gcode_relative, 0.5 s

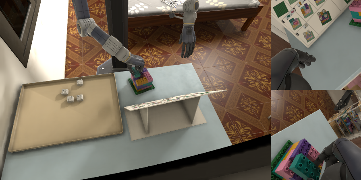R 480 128 122, 19 8 -98, -39 92 0, 14, tips 15 27 124, 15 67 125, 7 45 63, -10 43 56, -22 42 51. L 303 411 132, 0 0 -100, -100 0 0, 96, tips 15 12 123, 21 -106 124, 4 -106 125, -12 -107 122, -28 -104 102. Base. Camera 1063 81 836, -55 4 -84, 2 100 4

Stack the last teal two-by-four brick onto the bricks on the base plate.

T1 G91 G1 X0.4 Y0.3 Z-4.3 A-0.1 B0.4 C0.0 S0.5
